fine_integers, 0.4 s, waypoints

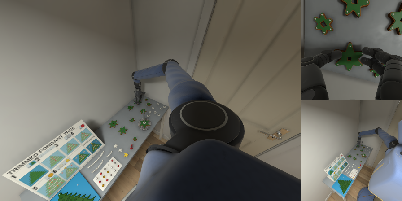R 746 -754 27, 0 1 -100, -31 95 1, 51, tips 0 -38 161, 15 36 163, -15 36 162. Base. Head -55 43. Camera 104 -79 897, 42 -60 -68, -82 -57 0
74619,-75354,2735,4881,-31014,-231,5130,0,-3770,16107,1517,3644,16311,-1517,3577,16226,0,0,0,-9656,7427

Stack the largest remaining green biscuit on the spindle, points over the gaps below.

75184,-77001,2463,13200,-28488,-195,5152,0,-3782,16096,1517,3625,16285,-1517,3637,16286,-2,0,0,-9652,7427
